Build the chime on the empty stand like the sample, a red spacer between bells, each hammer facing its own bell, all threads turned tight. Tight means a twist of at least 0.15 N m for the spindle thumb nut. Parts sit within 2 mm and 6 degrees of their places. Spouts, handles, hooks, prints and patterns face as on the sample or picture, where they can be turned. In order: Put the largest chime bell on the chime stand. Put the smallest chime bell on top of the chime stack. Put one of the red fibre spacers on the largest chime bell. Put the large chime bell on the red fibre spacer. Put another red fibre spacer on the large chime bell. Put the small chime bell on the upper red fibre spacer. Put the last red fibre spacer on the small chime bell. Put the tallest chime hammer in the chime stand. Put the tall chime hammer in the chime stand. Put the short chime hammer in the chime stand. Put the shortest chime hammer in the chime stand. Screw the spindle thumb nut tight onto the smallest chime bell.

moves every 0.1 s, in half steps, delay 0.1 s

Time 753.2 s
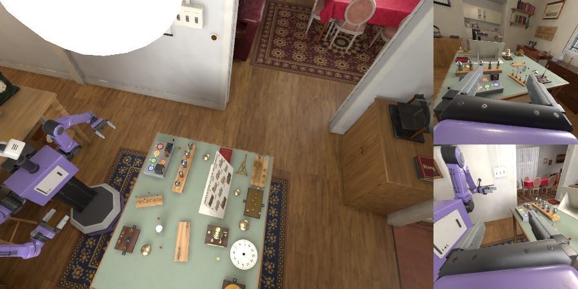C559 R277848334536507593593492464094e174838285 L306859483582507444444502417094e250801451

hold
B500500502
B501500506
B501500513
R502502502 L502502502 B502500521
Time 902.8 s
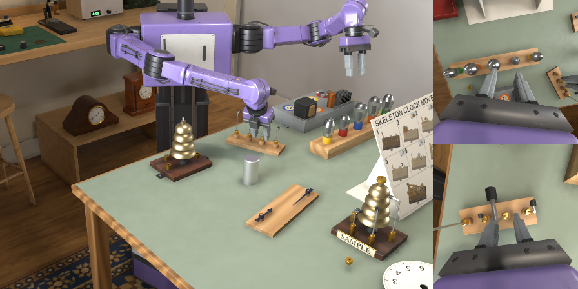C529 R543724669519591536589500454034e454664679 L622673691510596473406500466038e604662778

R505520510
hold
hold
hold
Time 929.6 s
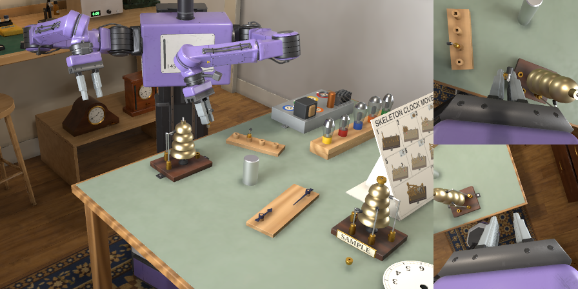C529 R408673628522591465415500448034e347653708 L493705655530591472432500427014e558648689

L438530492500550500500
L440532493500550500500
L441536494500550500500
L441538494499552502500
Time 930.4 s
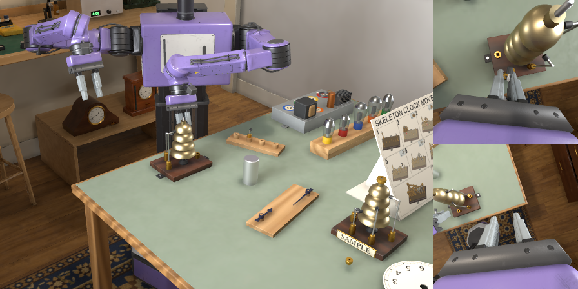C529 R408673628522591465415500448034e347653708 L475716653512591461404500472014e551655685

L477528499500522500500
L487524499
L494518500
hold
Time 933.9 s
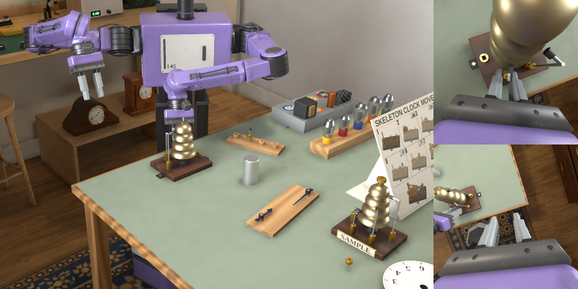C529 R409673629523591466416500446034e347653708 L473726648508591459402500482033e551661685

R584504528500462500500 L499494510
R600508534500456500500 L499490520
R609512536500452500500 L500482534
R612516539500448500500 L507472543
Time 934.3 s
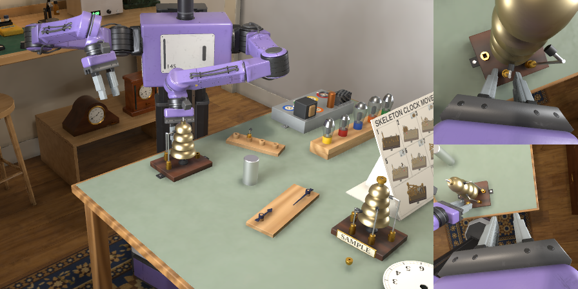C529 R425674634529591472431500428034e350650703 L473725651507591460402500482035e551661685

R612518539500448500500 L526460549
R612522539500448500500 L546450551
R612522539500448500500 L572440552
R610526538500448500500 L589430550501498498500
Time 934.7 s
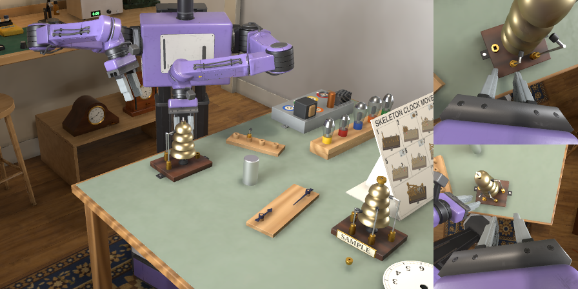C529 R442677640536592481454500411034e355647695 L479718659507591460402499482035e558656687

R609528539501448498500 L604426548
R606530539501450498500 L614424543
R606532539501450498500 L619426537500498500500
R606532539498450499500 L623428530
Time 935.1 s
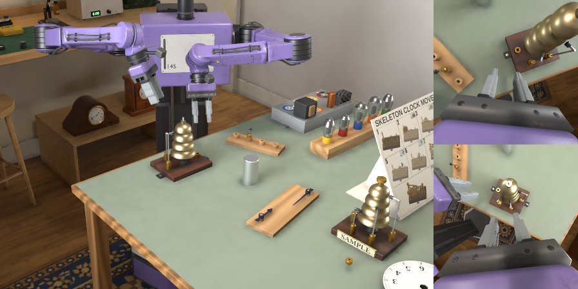C529 R459682646539592492481500402034e364646687 L496706665507591460402500481035e575649697

R605534538498448499500 L628432524
R605536538500448497500 L629436519501498498500
R602540538501448498500 L632440516
R602540538501450498500 L633442512501496498500
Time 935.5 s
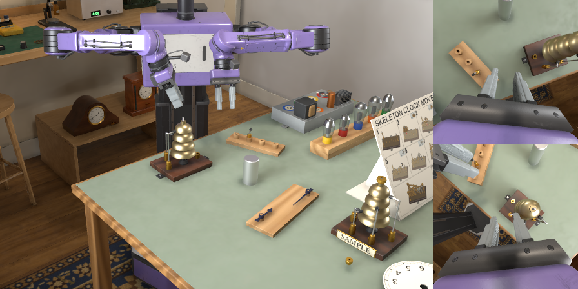C529 R476687652540591504509500400034e375646678 L516695669507591460402499480035e592647714

R600542537500450500500 L635446509
R600544537500450500500 L638448509
R598546537500448500500 L638452509
R598548537498448499500 L640456510
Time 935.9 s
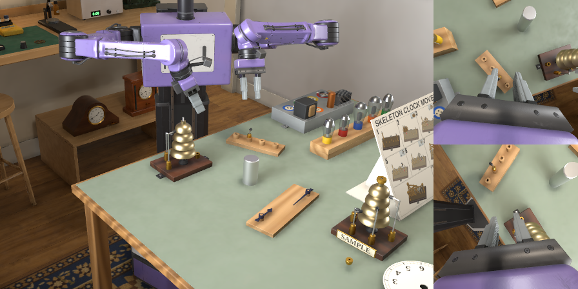C529 R492694657537592515536501407034e390647670 L537687670508591460402499479035e603650736

R596550536498448499500 L640460510500498497500
R595550534500450497500 L641462511
R593552536501450498500 L641466514
R592552535500450500500 L643468515500498500500
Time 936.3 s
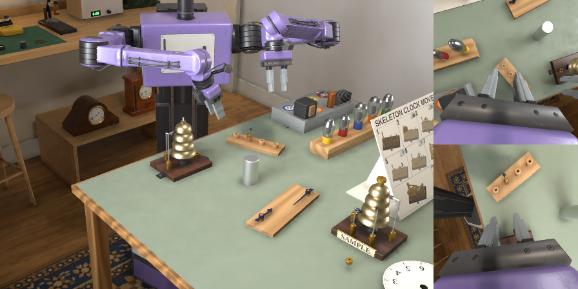C529 R507702663532591525561500421034e408650666 L559680672509591460402500479035e607656754

R592556535500450500500 L643472518
R590556533498450499500 L643474521500496500500
R582554531498454499500 L643478524
R573548526498458499500 L642482525
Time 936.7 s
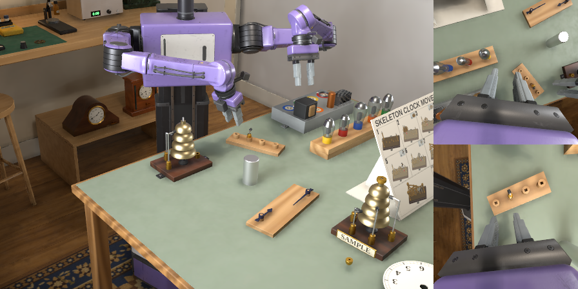C529 R522711668524591533581501441034e427655667 L581676675509591460403499477035e606663766

R554544520498468499500 L642484528e491522550
R536540513498478499500 L640488531501498498500e492514543
R520534507 L628492529
R509528502 L612496526
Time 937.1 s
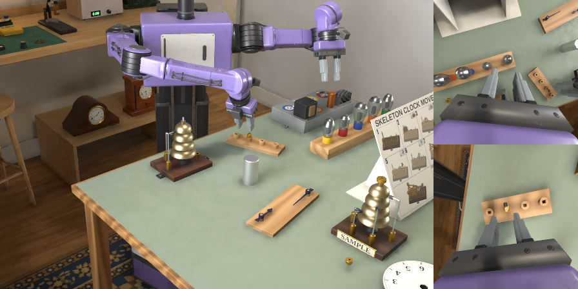C529 R529716671519591536588500453034e436657669 L601674679509591460403499477035e605666771

L585496518
L560500513
L533500508498498499500
R499502502
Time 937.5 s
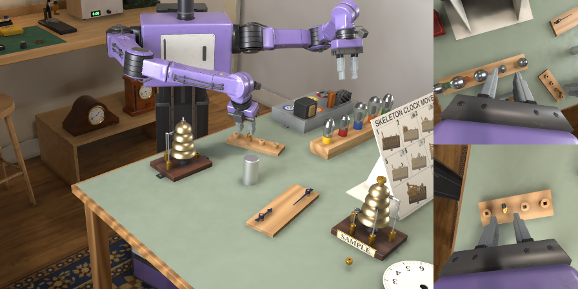C529 R530719671519592536589500454034e438659670 L615673682509591461403500476035e604667775

hold
hold
L500500500
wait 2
R502506504
R505512510
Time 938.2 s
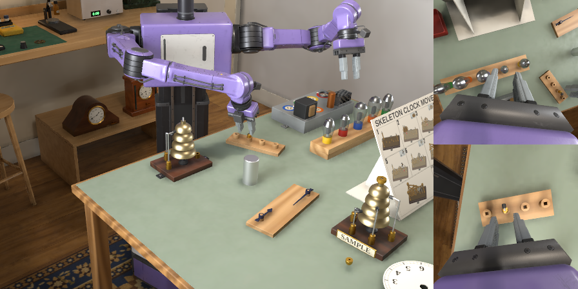C529 R529719671519592536589500454034e438659670 L616673682510591460403500476035e604667775

R510522519
R515528526
R515530526
R510530519
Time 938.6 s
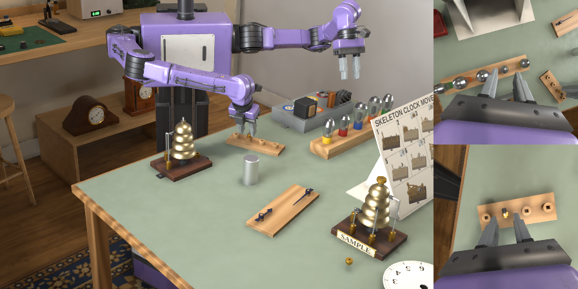C529 R531723675519591536589500454034e439661670 L616673682510591460403500476035e604667775

R506524511
R502518504
R500508500500502500500
R500504500
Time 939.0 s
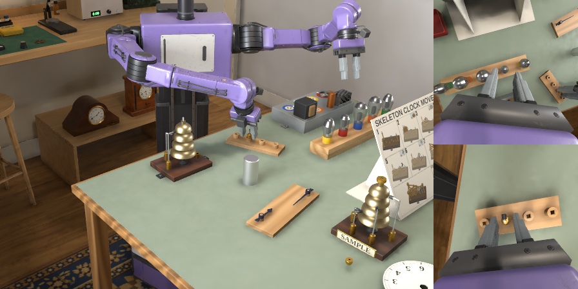C529 R532726676519592536589500454034e440663671 L616673682510591460403500476035e604667775

hold
R500500500500500500466
hold
hold
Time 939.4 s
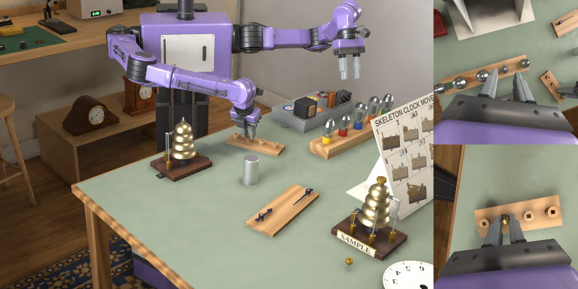C529 R532726676519592536588500453013e440663671 L616673682510591460403500476035e604667775

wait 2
R500494500
R500486500
R498474499500502500500
R497468497500508500500
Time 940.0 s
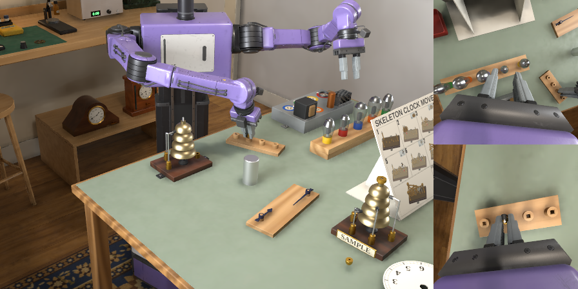C529 R532725676519592536588500453013e440662671 L616673682510591460403500476035e604667775

R494472495501516498500
R491480492501526498500
R488484490501534498500
R488484487500544500500
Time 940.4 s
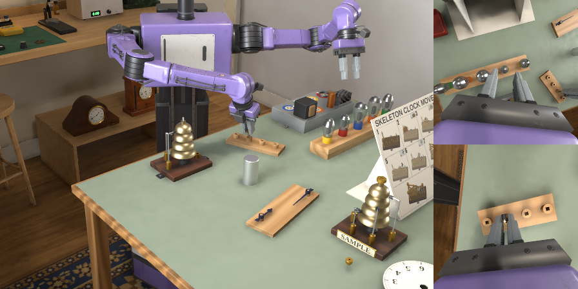C529 R531721675523591534584500445013e436661669 L616673682510591460403500476035e604667775

R485484487502548501500
R485484487502550501500
R485484484500550500500
R485482484500550500500
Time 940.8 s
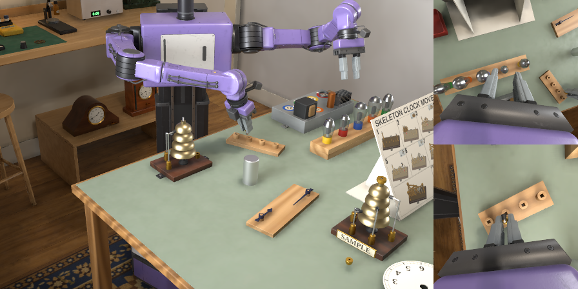C529 R529718673530591527567500426013e429659667 L616673682510591460403500476035e604667775

R485482484500552500500
R485482487500552500500
R486482485500552500500
R485482484500550500500
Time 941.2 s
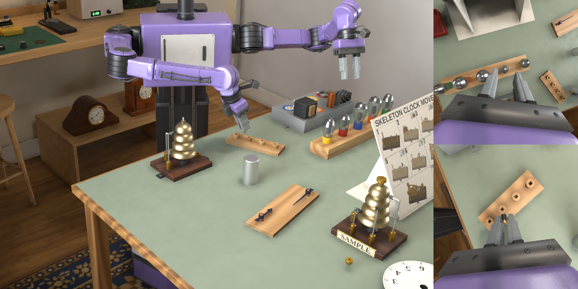C529 R527716670537591518543500410013e423657666 L616673682510591460403500476035e604667775

R483482486500550500500
R482482484500552500500
R483482486500552500500
R482482484500552500500
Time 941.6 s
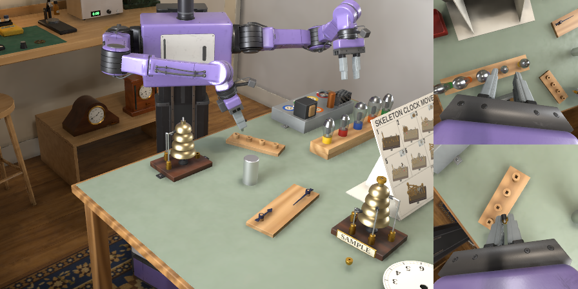C529 R524713668540591507516500401013e418654666 L616673682510591460403500476035e604667775

R482484484500550500500
R480484483500552500500
R480484483500552500500
R479484484500552500500
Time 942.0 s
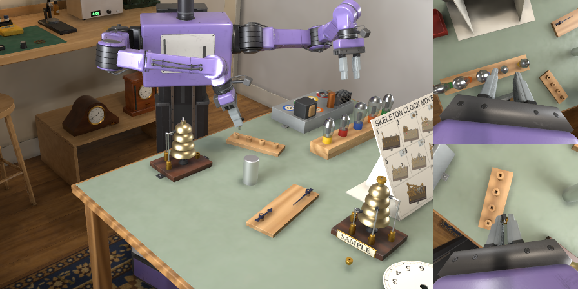C529 R521710665540591495488500401013e416650666 L616673682510591460403500476035e604667775

R479486482500552500500
R478488483500552500500
R476490482500550500500
R476492482500550500500
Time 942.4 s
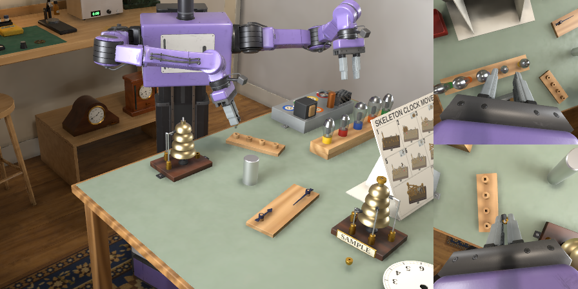C529 R518708662537591484461500408013e414647667 L616673682510591460403500476035e604667775

R475492481500550500500
R475494481500552500500
R473496482500552500500
R473498482499552502500
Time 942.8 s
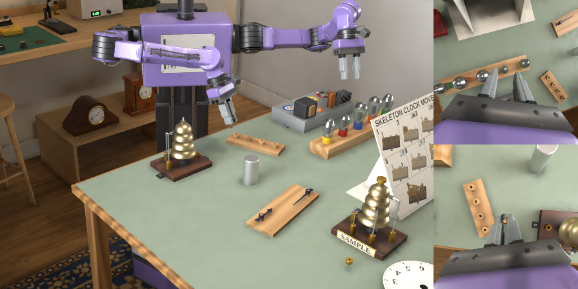C529 R514706659532591475437501423013e414644668 L616673682510591460403500476035e604667775

R473502482499552502500
R473504482499552502500
R473504482500550500500
R473506482500550500500
